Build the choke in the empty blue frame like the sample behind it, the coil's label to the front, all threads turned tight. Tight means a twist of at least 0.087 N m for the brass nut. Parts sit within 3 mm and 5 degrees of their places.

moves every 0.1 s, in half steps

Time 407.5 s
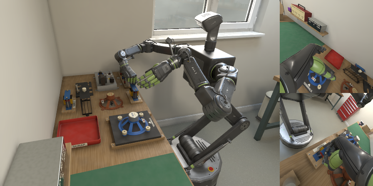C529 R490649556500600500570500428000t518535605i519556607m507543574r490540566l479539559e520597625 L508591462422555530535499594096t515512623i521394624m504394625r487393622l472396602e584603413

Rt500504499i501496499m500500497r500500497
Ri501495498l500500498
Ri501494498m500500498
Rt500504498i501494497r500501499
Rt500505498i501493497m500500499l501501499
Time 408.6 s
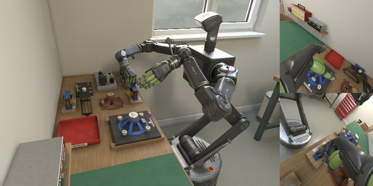C529 R489649556500600500566500425000t518536605i520556608m507544569r490541561l479540556e521597627 L508591462422555530535499594096t515512623i521394624m504394625r487393622l472396602e584603413

R500500506501570501500
R500500506500584500500t502510495i502489493m500500499l500500499
R500500506500590500500e544484556
R500500506500590500500t503511494i503488492m500501498
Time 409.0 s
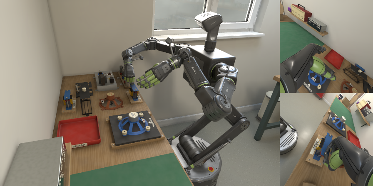C529 R489649557500600500519500402000t517536606i519556608m507544568r490541560l479540554e529594639 L508591462422555530535499594096t515512623i521394624m504394625r487393622l472396602e584603413

R500500506500584500500
R503500506499578501500t503512494i503487492r499501499l500500499
R503500506500576500500
R504500504500574500500t503514493i503486491m500500499l500501499
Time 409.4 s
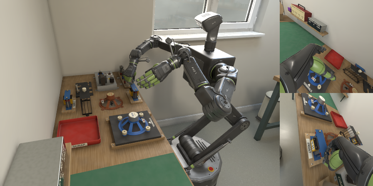C529 R489649557500600501453500412000t517536606i519556608m507544566r490542559l478540554e535592645 L508591462422555530535499594096t515512623i521394624m504394625r487393622l472396602e584603413

R506502503500572500500
R506500503500572500500t503515492i503485490r500500499e493508496
R506500503500570500500i503484489m500500499l501500499
R506500503500564500500
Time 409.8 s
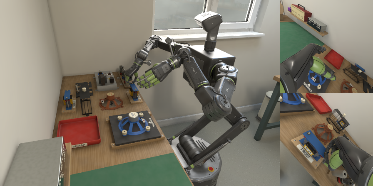C529 R489649558500600500419500442000t517536606i519556608m507544565r490542558l478541553e534592644 L508591462422555530535499594096t515512623i521394624m504394625r487393622l472396602e584603413

R506500500500556500500t503516490i503483488r500501499
R506500500500550500500
R506500500500544500500t504517490i504482487m500500499r500501499l500500499
R506500500501538501500e476492467
